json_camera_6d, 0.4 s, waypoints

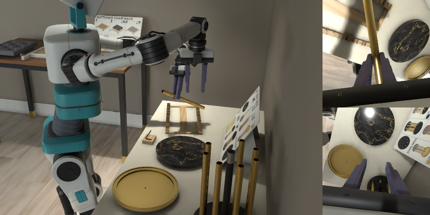R 138 -76 1434, -1 91 42, 100 0 2, 50. L 80 -57 1882, -14 99 1, 54 8 -83, 19. Base. Camera 930, 0 -91 -42
{"right": {"position": [0.138, -0.076, 1.434], "rotation": [-0.015, -0.416, 0.909, 1.000, -0.001, 0.016], "gripper": 0.050}, "left": {"position": [0.080, -0.057, 1.882], "rotation": [0.826, 0.116, 0.551, 0.545, 0.083, -0.834], "gripper": 0.019}, "base": [0.000, 0.000, 0.000]}

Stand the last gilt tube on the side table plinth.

{"right": {"position": [0.132, -0.128, 1.514], "rotation": [-0.016, -0.422, 0.907, 1.000, -0.004, 0.015], "gripper": 0.050}, "left": {"position": [0.092, -0.037, 1.768], "rotation": [0.670, 0.294, 0.681, 0.721, -0.038, -0.692], "gripper": 0.000}, "base": [0.000, 0.000, 0.000]}
